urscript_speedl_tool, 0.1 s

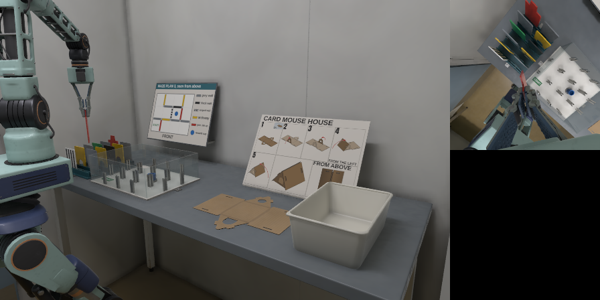R -584 138 1332, -1 100 0, 93 0 36, 3. Base. Camera 427, -1 23 97, 100 2 0

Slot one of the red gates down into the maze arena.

speedl(in_tool([-0.066, 0.067, 0.001, -0.03, 0.01, 0.73]), a=5)
rq_move(255)
set_base([0.000, 0.000, 0.00])
